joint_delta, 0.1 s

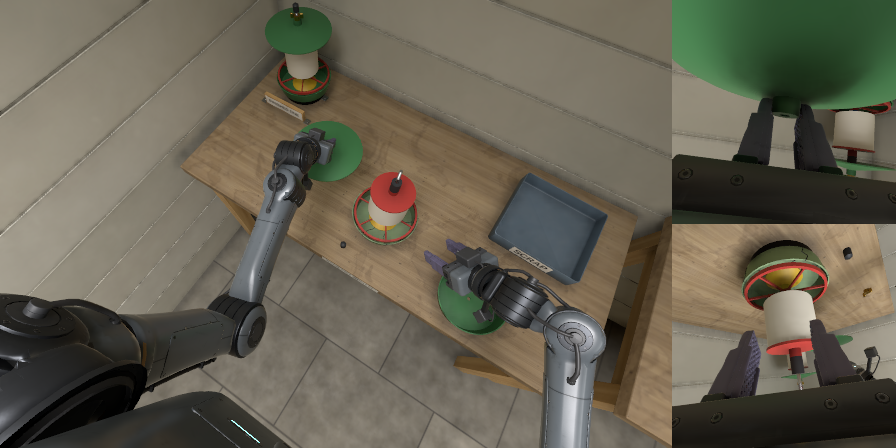R joints 16 23 -21 101 -66 -33 40, 499 -68 234, 35 61 -71, -87 50 0, 50. L joints 11 -9 18 90 2 -50 -16, 633 333 198, 75 10 -66, -14 99 0, 24. Torso joints 540. Base. Camera 207 30 907, 31 19 -93, 54 -84 0

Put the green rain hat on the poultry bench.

L500515531431491575515476 B500500500
